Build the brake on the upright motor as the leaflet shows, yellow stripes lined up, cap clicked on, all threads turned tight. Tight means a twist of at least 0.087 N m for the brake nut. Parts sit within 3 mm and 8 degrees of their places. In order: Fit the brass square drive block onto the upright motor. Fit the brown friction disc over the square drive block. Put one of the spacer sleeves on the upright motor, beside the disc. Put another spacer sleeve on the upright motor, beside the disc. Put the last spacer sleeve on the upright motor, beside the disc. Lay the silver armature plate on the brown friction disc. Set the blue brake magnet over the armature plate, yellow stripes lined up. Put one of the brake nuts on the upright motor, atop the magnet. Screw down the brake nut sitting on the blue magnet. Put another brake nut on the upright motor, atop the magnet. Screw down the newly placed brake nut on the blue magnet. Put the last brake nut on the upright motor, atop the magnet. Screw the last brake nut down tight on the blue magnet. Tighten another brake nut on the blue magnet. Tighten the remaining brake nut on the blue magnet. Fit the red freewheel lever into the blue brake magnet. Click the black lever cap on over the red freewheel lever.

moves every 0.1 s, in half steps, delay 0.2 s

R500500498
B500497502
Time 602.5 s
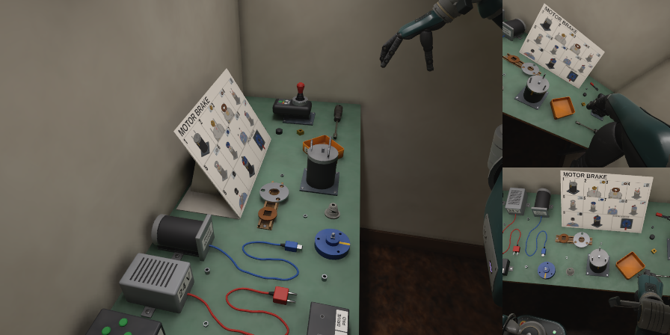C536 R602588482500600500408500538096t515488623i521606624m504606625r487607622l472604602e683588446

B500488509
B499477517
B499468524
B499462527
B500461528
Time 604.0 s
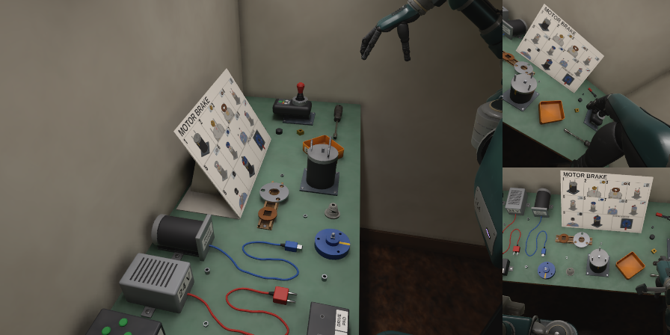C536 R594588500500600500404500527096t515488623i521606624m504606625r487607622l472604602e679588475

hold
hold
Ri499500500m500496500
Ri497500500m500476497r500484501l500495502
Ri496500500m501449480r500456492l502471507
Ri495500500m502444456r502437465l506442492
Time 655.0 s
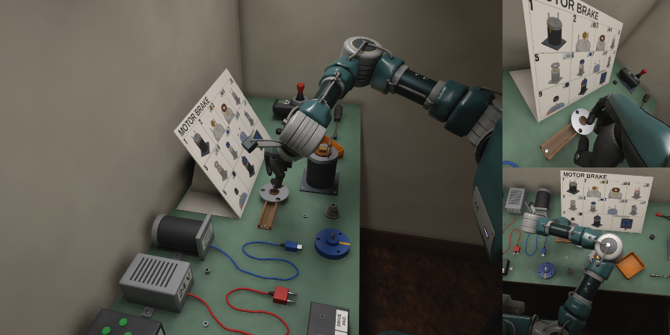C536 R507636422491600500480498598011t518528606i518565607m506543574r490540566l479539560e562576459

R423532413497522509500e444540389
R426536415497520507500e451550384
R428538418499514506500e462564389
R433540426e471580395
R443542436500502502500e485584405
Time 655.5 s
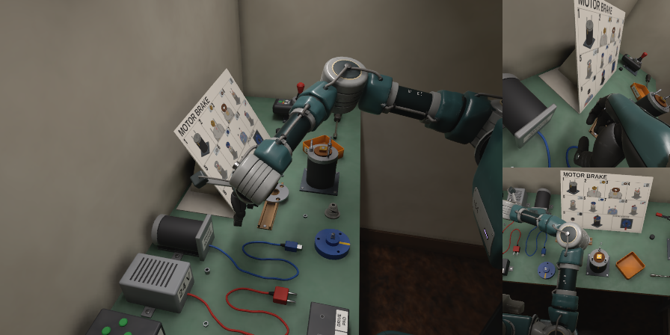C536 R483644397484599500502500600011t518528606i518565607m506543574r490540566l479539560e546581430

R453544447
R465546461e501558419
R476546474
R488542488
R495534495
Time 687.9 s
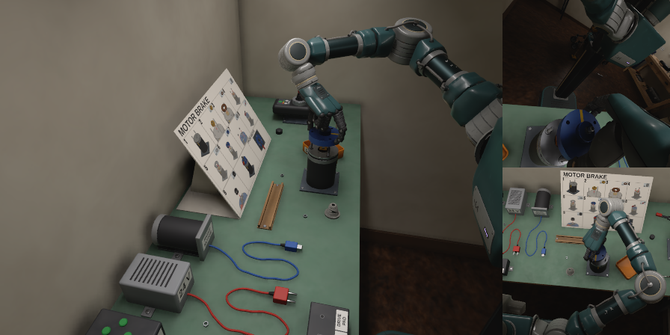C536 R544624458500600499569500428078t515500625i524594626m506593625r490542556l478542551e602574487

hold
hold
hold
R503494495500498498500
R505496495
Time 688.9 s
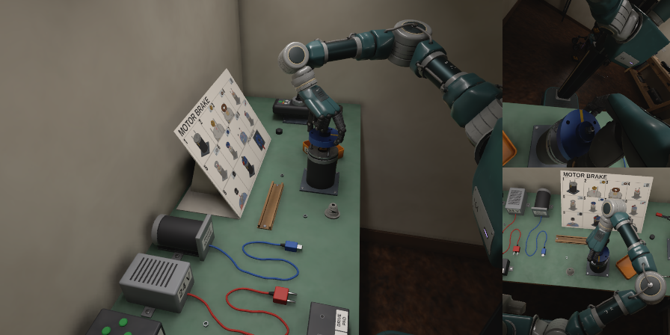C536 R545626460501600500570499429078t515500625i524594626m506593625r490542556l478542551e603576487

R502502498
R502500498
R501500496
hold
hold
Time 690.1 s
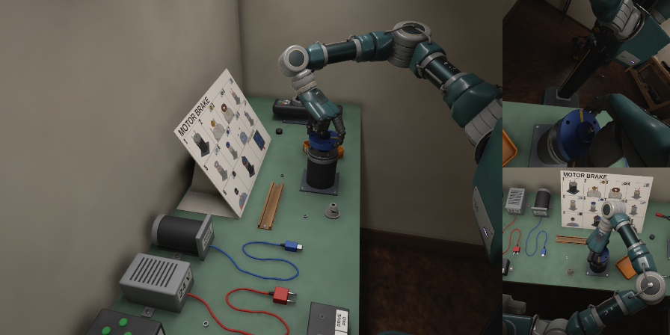C536 R545629460501600500570499429078t515500625i524594626m506593626r490543556l478542551e603576487

R502520498
R502518498
R502512498
R502508498t501522500i498489500m500489499
Rt500507501i499496501m500496500
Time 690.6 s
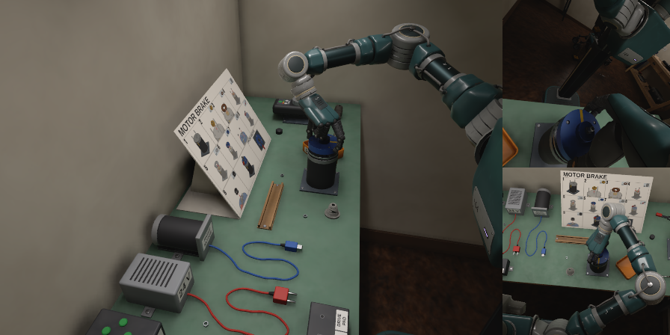C536 R545632460501600500570499429078t515500625i524594626m506593626r490543556l478542551e602578488

Rt500499500i500501500m500501500
Rt500499500i500501500m500501500
Rt500499500i500502500m500502500
Rt500498500i500502500m500502500
Rt500495500i500503501m500507500r500499501l500499501
Rt500494500i500504500m500507500r500499502
Ri500504500r500498506l501498505
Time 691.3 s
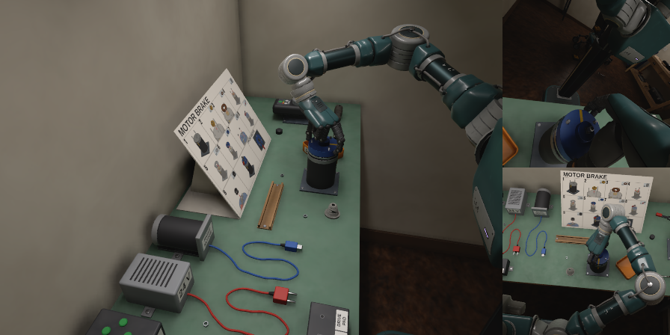C536 R545634460501600500570499429084t515497625i524597626m506596626r490543556l478542551e602579488

Ri500503499r500499505l501499504
R501496496
R501484496r500500502l500501503
R502468498r500500502l500500503e504484497
R502454498r500500502
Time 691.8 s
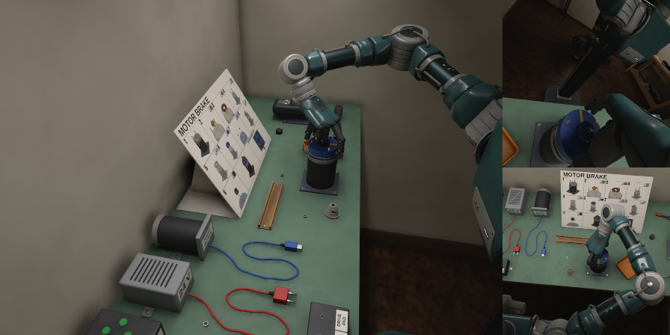C536 R545634460501600500570499429096t515491624i524602625m506603626r490541561l479540555e602579488

R502446498r500500502
R502446498r500500502l500500501
R502452498r500500502
R501472496
R501490496
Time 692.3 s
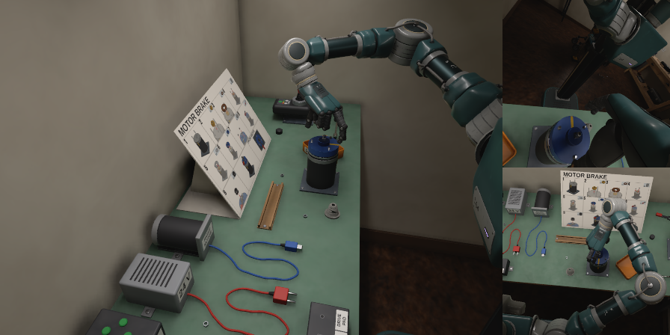C536 R545624460500600500570499429096t515491624i524603625m506603626r490541564l478540558e603575487

R502498498l501499501
hold
Ri499500500
Ri498500500m500494500
Rt500498500i496501500m499471493
Rt500497500i493502499m499448472
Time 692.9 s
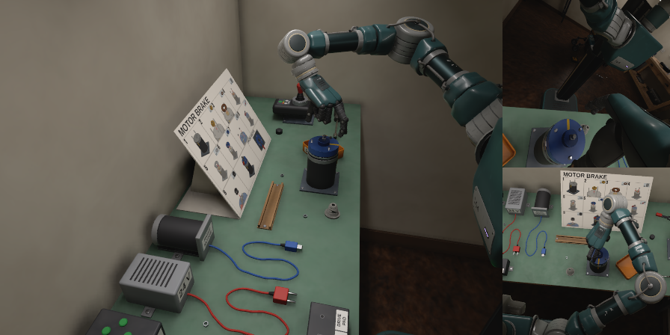C536 R545619460501600500570499429096t515491624i524603625m506603626r490541566l479539560e603574487

Rt500497499i493502498m500451456
Rm502471461
hold
hold
Rm500499494
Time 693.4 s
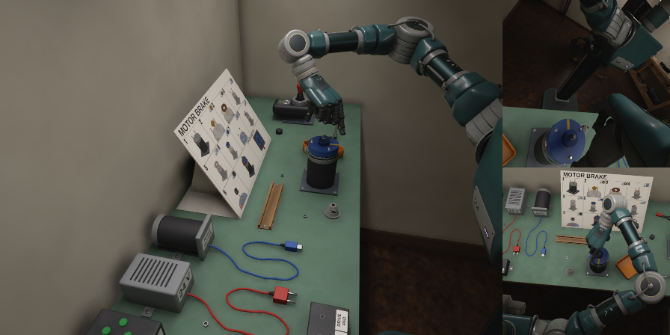C536 R545619460501600500570499429070t515488623i516602625m506545582r490541566l479539560e603574487

hold
hold
hold
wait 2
R494486485502514500500t500508501i500499500
R483476468500532500500t500513501i500493500e497486494
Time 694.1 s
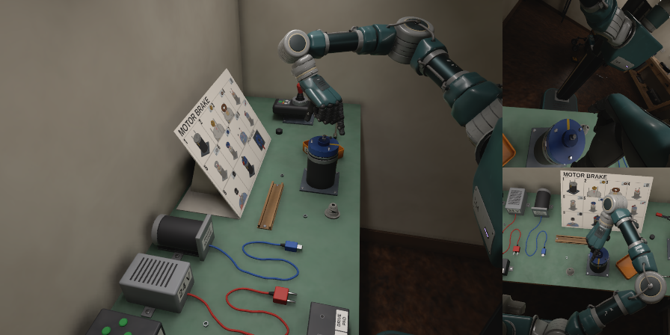C536 R545619460501600500570499429069t515488623i515601625m506543575r490541566l479539560e603574487

R467480447500550500500t500515500i500490500e497484494
R456490430500564500500t500513494e495488495
R446502413498578500500t500513487i500491491e495494497
R438508401498588502500t501512484i500489484e498508502
R434512393498592502500t501510488i501489483e496506501
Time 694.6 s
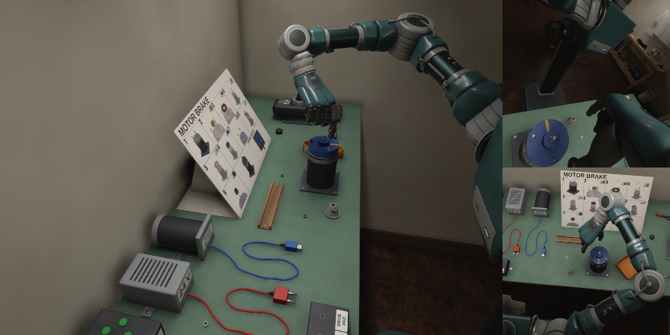C536 R538616450501600500543499410048t515504623i515591626m506543575r490541566l479539560e602571485

R434514391498594502500t501512493i501491489e493488493
R434518393499594504500t501510497i501490496e487470484
R435520397499592504500t501512499i501490499e477448469
R440520404497582505500i501489500e468428452
R448518413499574504500i500495500
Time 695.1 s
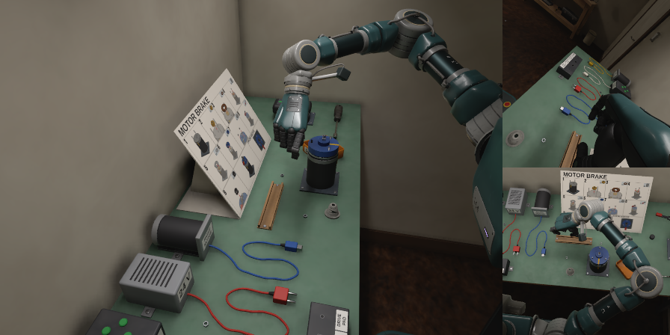C536 R521619424501600499464499407022t517522606i516574608m506543575r490541566l479539560e599567483

R455518422499568504500t500501500i500498500
R463516435501556504500t500497499i501495498m500500499r500500499l500500499
R469516448501546504500t500496500i500498500m500500499r500499500l500501500e467400368
R473514456501542504500t500499500i500499500m500501500e469420367
R473514456500540502500t501506499i501496499m500500499r500500499l500500499e468450386
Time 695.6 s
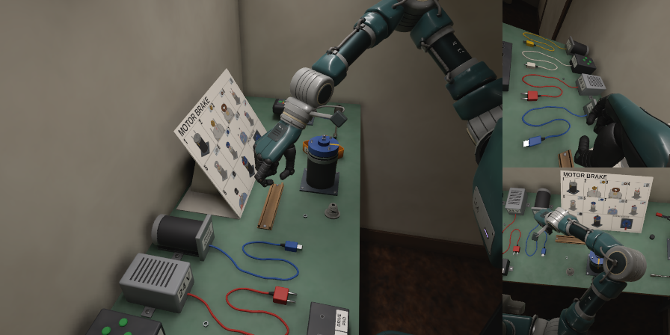C536 R506624403498600498415497447010t517529606i518565607m506543574r490541566l479539560e588543462

R470516452500544500500t500502500i500500501m500500501r500500501l500499500e461474397
R465520447500550502500t500504499i500496499m500500499r500500499l500500499e454490402
R462520439501552504500t500499501i499503501m500500501r500500501l500500501e448508417
R457522434501558504500e436530431
R447530421501572504500t500499501e415560426
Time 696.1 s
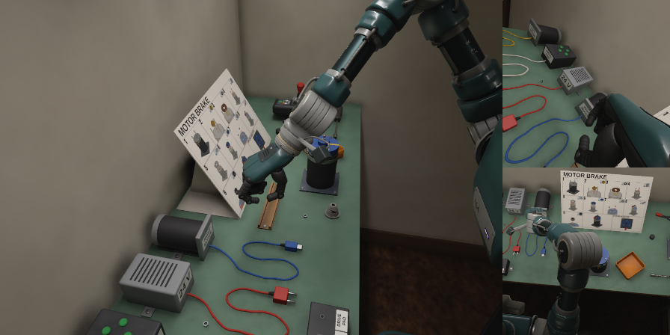C536 R498628391496600499401496484007t518531606i518562607m506543574r490540566l478539559e578531432

R438538405501582504500e399592413
R435548395501580504500e396622407
R439552396500566502500e407642410
R447556407500538502500e430640428
R453556420e448634439
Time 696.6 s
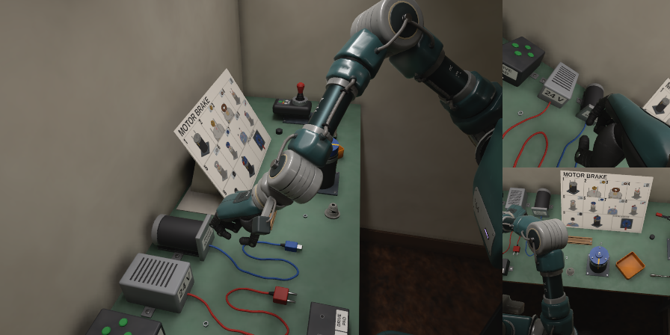C536 R485636373495600502408494540008t518530607i518564608m506544574r490540566l478539560e556549411

R457558436e467618448
R466558449e480606453
R476556463e491590467
R484550478e495578481
R492542489e497566492
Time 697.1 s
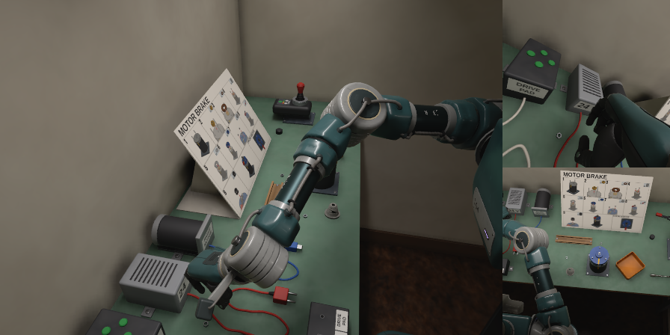C536 R471653350496600504421495561008t518530607i518564608m506544574r490540566l478539560e544582395

R498532498e498548500
R500518500
hold
hold
hold
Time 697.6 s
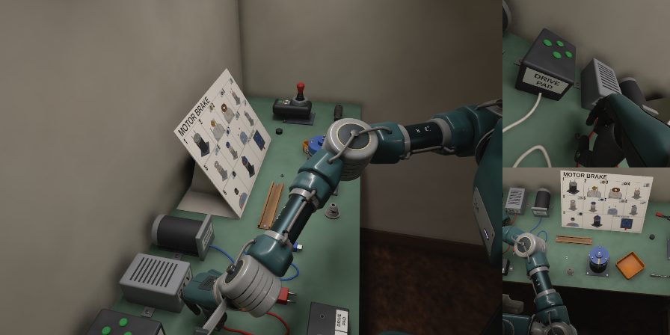C536 R468663347496600504421494561008t518530607i518564608m506544574r490540566l478539560e543596392

R502498502
hold
R503504504
R501514508500502500500
R499520508e500526502
R499522504e502528502
R502520500e502530500
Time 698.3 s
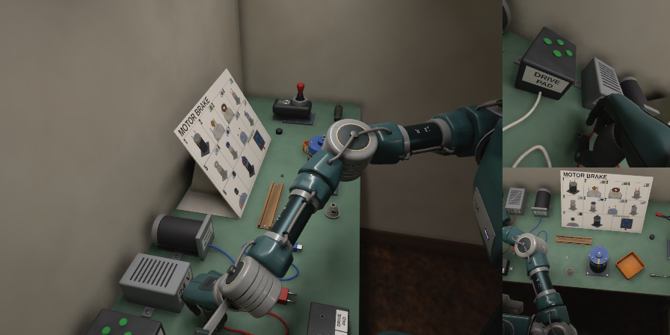C536 R468665348495600504421494561008t518530607i518564608m506544574r490540566l478539560e543597393

R502516500e502524498
R502514500e504522501
R502510500t500501500e505518503
Rt500505500i501495500
R502502502
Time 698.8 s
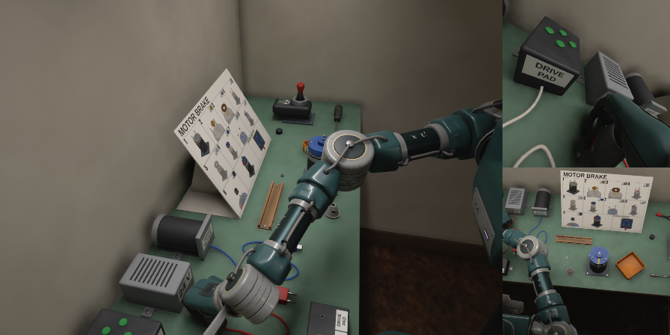C536 R468670348495600504421494561008t518530607i518564608m506544574r490540566l478539560e543603393

hold
Ri500495500
Rt500501500i500495500
Rt500501500i500495500
Rt500499499i500499499
